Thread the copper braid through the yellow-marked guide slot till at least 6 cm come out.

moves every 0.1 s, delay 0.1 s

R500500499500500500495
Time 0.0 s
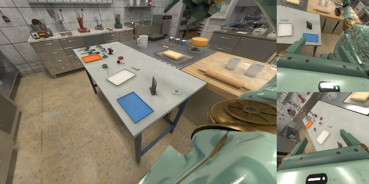C542 R537506375466546582592536518110e609525309 L428505293579550535543495410110e383535228

R497505499500499499500
R492514499500497498489
R484526500500494497500 L500499499
R478537500500491496490
R474544499500490494500
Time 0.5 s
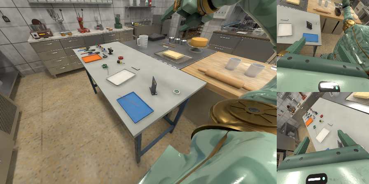C542 R531516375462547579591532525085e610527308 L427505293579550535543495410110e383535228

R472547498500489494489
R471548498500489494500
R471548498500489494490
R471548499500489494500
R471548499500488494489
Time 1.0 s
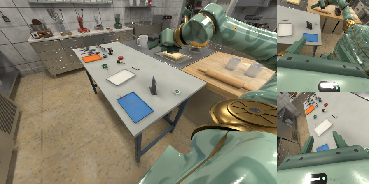C542 R514544374451553570587521545053e608529312 L427505293579550535543495410110e383535228

R471548498500488493500
R472548498500488493493
R472549498500488493500
R472549499500488494493
R471548499500488493500
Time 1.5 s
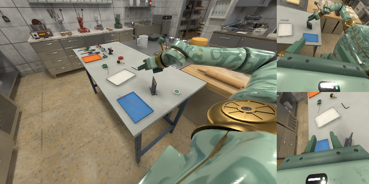C542 R500567374445559559578512561039e601535322 L427505293579550535543495410110e383535228

R472548498500488493493
R472548498500487493500
R473547498500487493496
R475544498500488493500
R479537499500490494500
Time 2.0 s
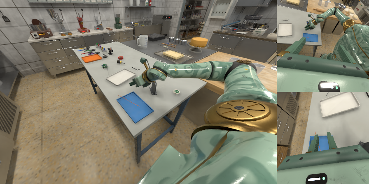C542 R486593373441566546563503577028e589547333 L427505293579550535543495410110e383535228

R484528499500492496500
R489519499500494497500e489508506
R494511499e493503504
R498503500500499499497
hold
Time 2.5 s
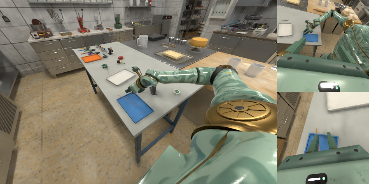C542 R481602372440570540556500583025e584552336 L427505293579550535543495410110e383535228

hold
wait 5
R501499499
hold
hold
R499500499500500500495
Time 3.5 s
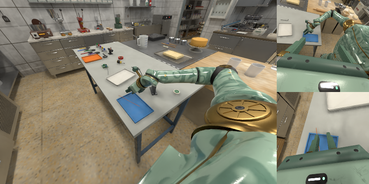C542 R481602372440570540556500583025e584552336 L428505293579550535543495410110e383534228

R497504496
R494510493500500500497
R490516489
R488519487501500500497
R490519488
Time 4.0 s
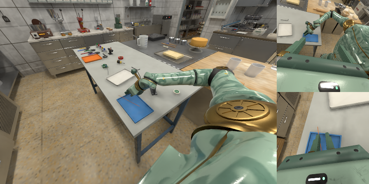C542 R478607369440570540556500583015e580556337 L428505293579550535543495410110e383534228

R494518492500500501500
R497515496
R499510498
R500505499
hold
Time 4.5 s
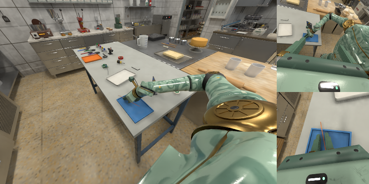C542 R475614366440569540556500583015e578560337 L427505293579550535543495410110e383534228

hold
hold
R500501500500500500497
R500502500500500500494
R500502499500500500495
R501501499500500500497
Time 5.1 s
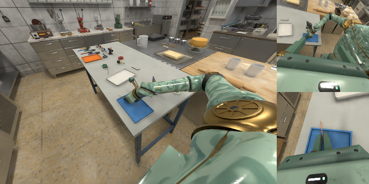C542 R475615367440569540556500583005e578560337 L428505293579550535543495410110e383534228

R500501499500500499497
hold
hold
hold
hold
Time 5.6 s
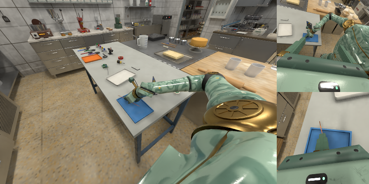C542 R475615367440569541556499583000e578560337 L427505293579550535543495410110e383535228

hold
R500495498
R500488498
R500479499499500501500
R500475499
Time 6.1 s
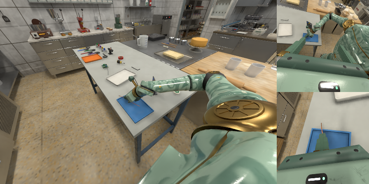C542 R475611366440569540556500583000e579558337 L427505293579550535543495410110e383534228

R500476500
R500480499
R500485499
R499489499
R500494500
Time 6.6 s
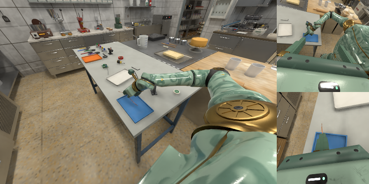C542 R475601366440569540556501583000e580555337 L428505293579550535543495410110e383534228

R500497500
hold
hold
hold
hold
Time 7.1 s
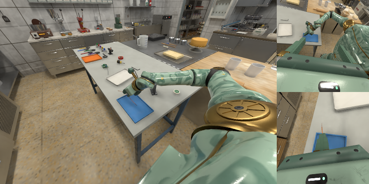C542 R475601366440569540556501583000e580555337 L428505293579550535543495410110e383534228

hold
hold
hold
hold
hold
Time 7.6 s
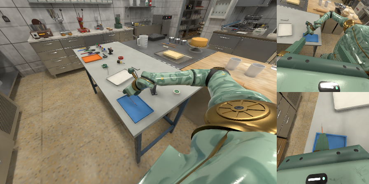C542 R475601366440569540556501583000e580555337 L427505293579550535543495410110e383534228

hold
hold
hold
hold
hold
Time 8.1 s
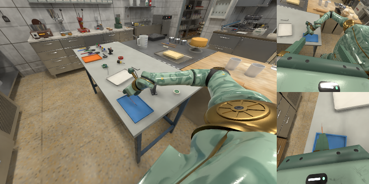C542 R475601366440569540556501583000e580555337 L427505293579550535543495410110e383534228

hold
hold
hold
hold
hold
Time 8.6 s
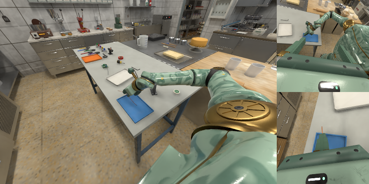C542 R475601366440569540556501583000e580555337 L428505293579550535543495410110e383534228

hold
hold
R507496499502497500500
R516491498505494499500
R527486498509491498500
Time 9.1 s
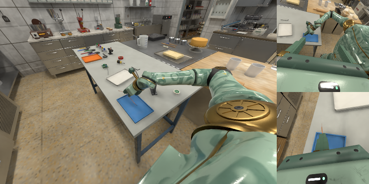C542 R479598366438568540551496586000e583552336 L428505293579550535543495410110e383534228

R533482497512488498500
R537480497513487497500
R539480497513486497500
R539480497513486497500
R540481498514486497500
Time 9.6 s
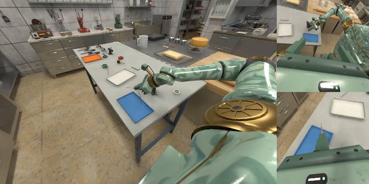C542 R497589364433563540531475592000e601536323 L427505293580550535543495410110e383535228

R541482500515487498500e526464462
R543485502515489498500
R543487506517491499500
R543491510518493500500
R543495515519496501500
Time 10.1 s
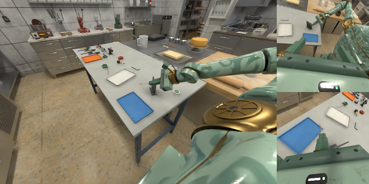C542 R519582366427553544513448585000e609516305 L427505293579550535543495410110e383535228

R543499518519499502500
R541503521519502504500
R539507523518504505500
R534510524517505505500
R532512524516507505500
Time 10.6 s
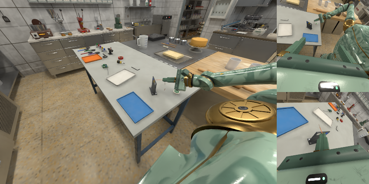C542 R540584377426531560519424563000e615525296 L427505293579550535543495410110e383535228

R528511522515507505500
R523509519513506505500
R517506514509504503500
R511504509505503502500
R506502504502502501500
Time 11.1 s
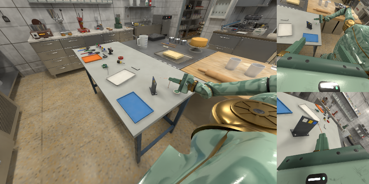C542 R550589385430513570529415544000e616535298 L427505293579550535543495410110e383535228

hold
hold
hold
hold
hold
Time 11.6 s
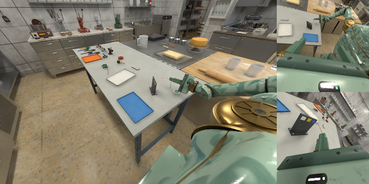C542 R551589386431512571530415544000e616535298 L427505293579550535543495410110e383535228

hold
hold
hold
hold
hold
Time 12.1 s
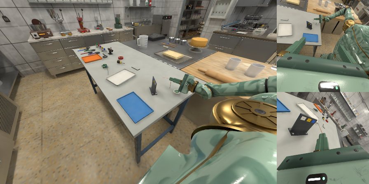C542 R551589386431512571530415544000e616535298 L427505293579550535543495410110e383535228

hold
hold
hold
hold
hold
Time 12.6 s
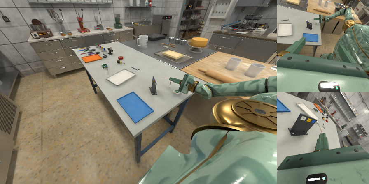C542 R551589386431513571530415544000e616535298 L427505293579550535543495410110e383535228

hold
hold
hold
hold
hold
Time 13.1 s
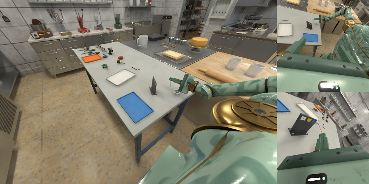C542 R551589386431513571530415544000e616535298 L427505293579550535543495410110e383535228

hold
hold
hold
hold
hold
hold
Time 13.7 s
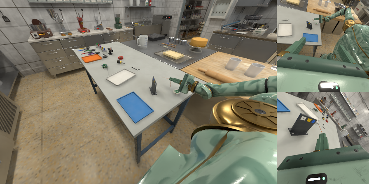C542 R551589386431513571530415544000e616535298 L427505293579550535543495410110e383535228

hold
hold
hold
hold
hold
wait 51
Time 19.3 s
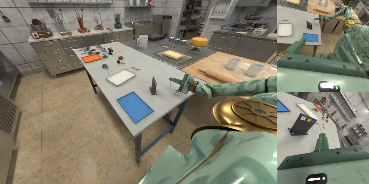C542 R551589386431513571530415544000e616535298 L427505293579550535543495410110e383535228

hold
hold
hold
hold
hold
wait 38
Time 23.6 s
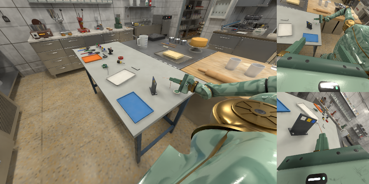C542 R551589386431513571530415544000e616535298 L427505293579550535543495410110e383535228

hold
hold
hold
hold
hold
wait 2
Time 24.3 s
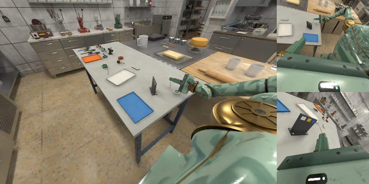C542 R551589386431513571530415544000e616535298 L427505293579550535543495410110e383535228

hold
hold
hold
hold
hold
hold
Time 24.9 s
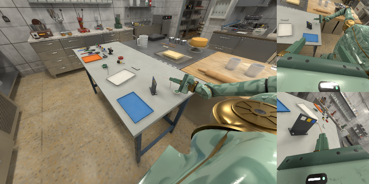C542 R551589386431513571530415544000e616535298 L427505293579550535543495410110e383535228

hold
hold
hold
hold
hold
R498500500503498499500
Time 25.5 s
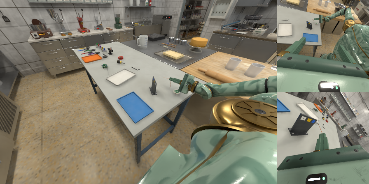C542 R551589386430512571529415544000e616535298 L427505293579550535543495410110e383535228

R496501501506495498500
R494501502508492496500
R493502501508490495500
R492502501509489495500
R493501501510489495500
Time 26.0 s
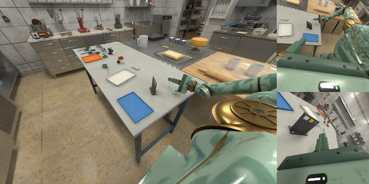C542 R548590386422509561518408536000e613536304 L427505293579550535543495410110e383535228

R493501501510490495500
R493502501509490496500
R494502501508491496500
R495502501507493496500
R496501500505495497500
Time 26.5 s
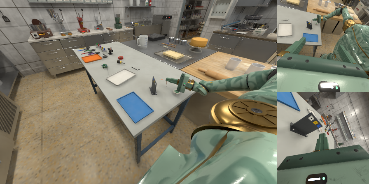C542 R545591387413507548505403523000e610538310 L427505293579550535543495410110e383535228

R497500500503496498500
R498500500502498499500
hold
hold
hold
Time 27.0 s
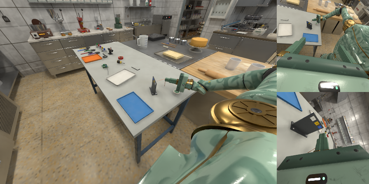C542 R544591387411507546502402520000e609538312 L427505293579550535543495410110e383535228

hold
hold
hold
hold
hold
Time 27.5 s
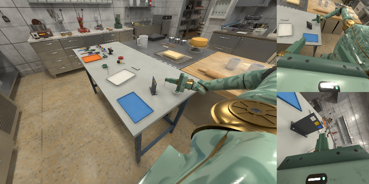C542 R544591387411507546502402520000e609538312 L427505293579550535543495410110e383535228

hold
hold
hold
hold
hold
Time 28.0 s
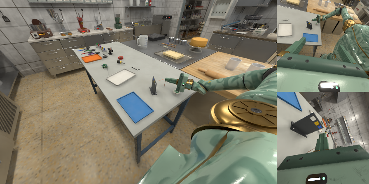C542 R544591387411507546502402520000e609538312 L427505293579550535543495410110e383535228

hold
hold
hold
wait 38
R499500501
R498501503
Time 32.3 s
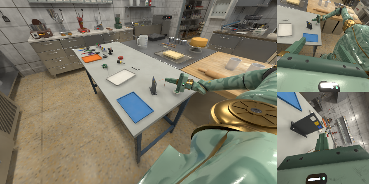C542 R544591387411507546503402520000e609538312 L427505293579550535543495410110e383535228

R497502504
R497502504
R497502503
R497502502
R498501501
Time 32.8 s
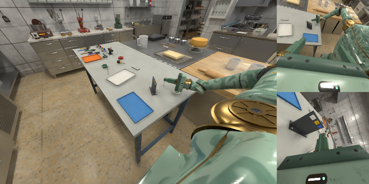C542 R542593389411507545503402520000e607539314 L427505293579550535543495410110e383535228

R499500501
R499500501
R498500501
hold
R499500500
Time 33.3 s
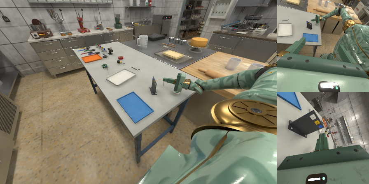C542 R541593390411507546502402520000e607539315 L427505293579550535543495410110e383535228

R499500500
R498501500
R498501500
R498501500
R498502499
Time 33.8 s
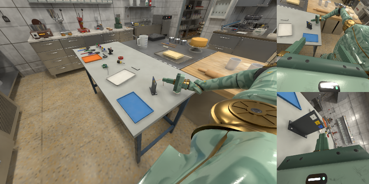C542 R540594390411507546503402520000e606540316 L427505293579550535543495410110e383535228

R498502499
hold
hold
hold
hold
